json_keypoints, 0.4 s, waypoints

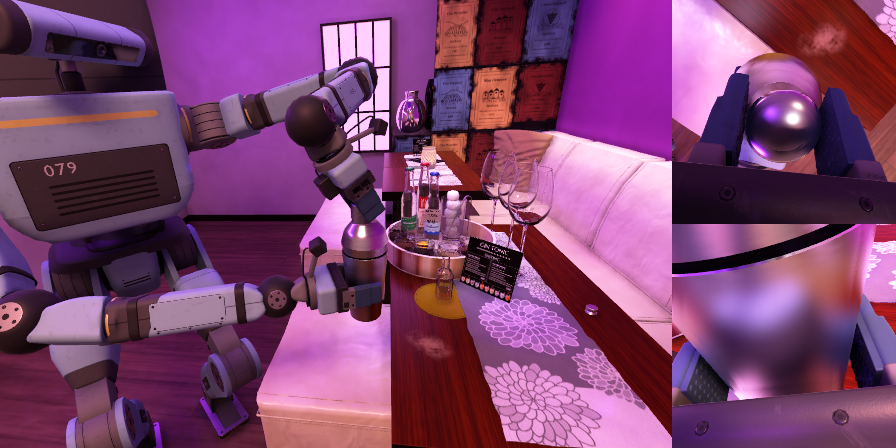R 615 353 865, 40 91 0, 91 -40 0, 75. L 615 353 1018, 14 49 -86, 97 -26 1, 45. Camera 1031 -8 1207, -76 54 -37, 60 80 -6
{"right": {"points": [566.5, 243.1, 865.0, 571.3, 372.1, 864.8, 658.5, 333.6, 864.5]}, "left": {"points": [599.0, 294.1, 1121.2, 647.1, 344.1, 1017.9, 583.9, 360.9, 1017.4]}}

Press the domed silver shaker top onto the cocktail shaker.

{"right": {"points": [566.3, 242.8, 866.0, 575.7, 369.8, 865.9, 653.8, 335.3, 865.6]}, "left": {"points": [598.8, 293.6, 1106.6, 642.2, 345.0, 1003.4, 588.5, 359.3, 1002.9]}}
